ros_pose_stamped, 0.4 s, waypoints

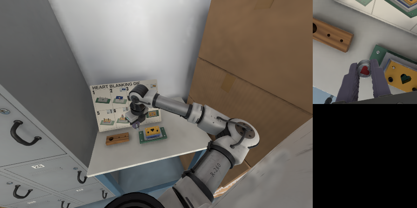R 636 -117 124, 20 12 -97, 36 -93 -4, 19. Base. Camera 246 -40 576, 69 -36 -63, -47 -89 0
pose: {position: {x: 0.6356, y: -0.1173, z: 0.1244}, orientation: {x: -0.977, y: -0.179, z: -0.109, w: 0.040}}
gripper: {position: 0.0188}
base: {forward: 0.0000, left: 0.0000, turn_left: 0.000}

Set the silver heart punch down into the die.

pose: {position: {x: 0.6174, y: -0.1724, z: 0.1191}, orientation: {x: -0.902, y: -0.400, z: -0.135, w: 0.085}}
gripper: {position: 0.0096}
base: {forward: -0.0001, left: 0.0000, turn_left: 0.000}
